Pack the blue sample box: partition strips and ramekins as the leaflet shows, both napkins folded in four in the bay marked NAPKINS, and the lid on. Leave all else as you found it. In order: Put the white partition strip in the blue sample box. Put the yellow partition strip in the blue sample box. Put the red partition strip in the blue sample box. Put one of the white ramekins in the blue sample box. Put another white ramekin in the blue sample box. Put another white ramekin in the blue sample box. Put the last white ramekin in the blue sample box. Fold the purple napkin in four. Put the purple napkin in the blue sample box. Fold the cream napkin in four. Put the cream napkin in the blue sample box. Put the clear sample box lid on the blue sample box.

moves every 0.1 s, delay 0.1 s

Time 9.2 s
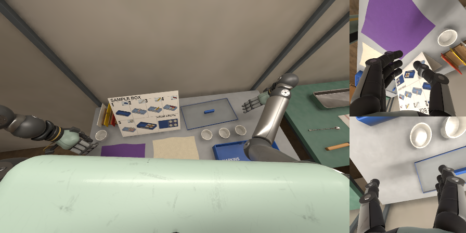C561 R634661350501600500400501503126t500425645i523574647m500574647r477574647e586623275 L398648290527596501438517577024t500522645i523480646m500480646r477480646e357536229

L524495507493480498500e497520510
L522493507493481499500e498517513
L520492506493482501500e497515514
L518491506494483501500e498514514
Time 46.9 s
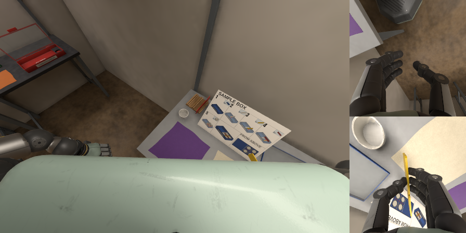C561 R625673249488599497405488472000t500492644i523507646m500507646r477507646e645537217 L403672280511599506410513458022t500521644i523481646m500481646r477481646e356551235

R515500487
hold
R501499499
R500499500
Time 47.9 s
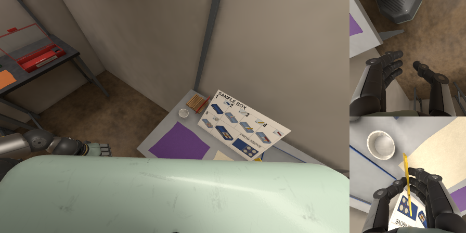C561 R630673245488599497405488472000t500492644i523507646m500507646r477507646e643534215 L403672280511599506410513458022t500521644i523481646m500481646r477481646e356551235

hold
Rt500528482
B500499497
B499496490
B498491480
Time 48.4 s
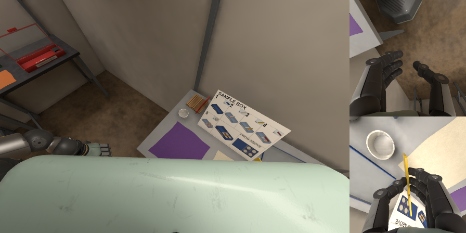C561 R630673245488599497405488472000t500492644i523507646m500507646r477507646e644534215 L403672280511599506410513458022t500521644i523481646m500481646r477481646e356551234

B497487470
B496483461
B495479452
B495475444
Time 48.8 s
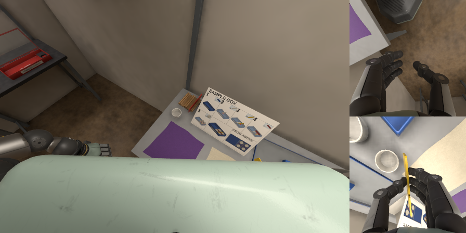C561 R630673245489599497405488472000t500492644i523507646m500507646r477507646e644534215 L404672280511599506410513458022t500521644i523481646m500481646r477481646e356551234

B494473438
B493471432
B492469426
B491467421
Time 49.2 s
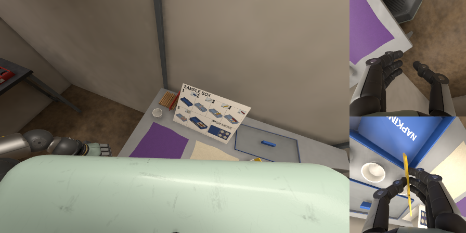C561 R630673245488599497405488472000t500492644i523507646m500507646r477507646e644534214 L403672280511599506410513458022t500521644i523481646m500481646r477481646e356551234

R501500498 B491467422
B491465419
B491465419
B491467422
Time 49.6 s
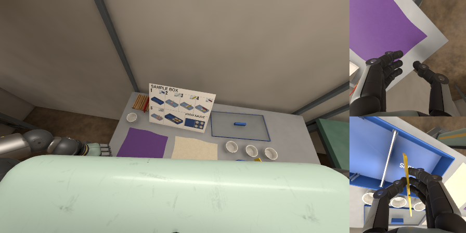C561 R630673245488599497405488472000t500492644i523507646m500507646r477507646e644534215 L403672280511599506410513458022t500521644i523481646m500481646r477481646e356551234

B492468423
B492469427
B493471433
Rr500482490 B494475441
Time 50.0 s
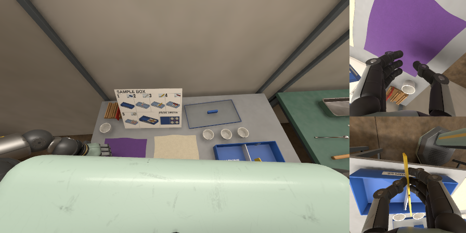C561 R630673245488599497405488472000t500492644i523507646m500507646r477507646e643534215 L403672280511599506410513458022t500521644i523481646m500481646r477481646e355551234

B495478447
B496481455
B497484464
B497488473
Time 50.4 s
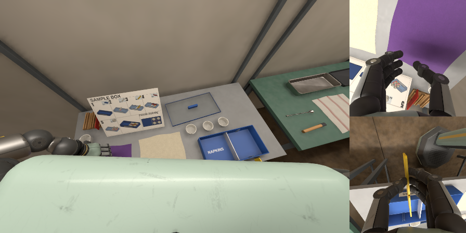C561 R630673245488599497405488472000t500492644i523507646m500507646r477507646e643534215 L403672280511599506410512458022t500521644i523481646m500481646r477481646e355551235

B498493484
hold
hold
hold
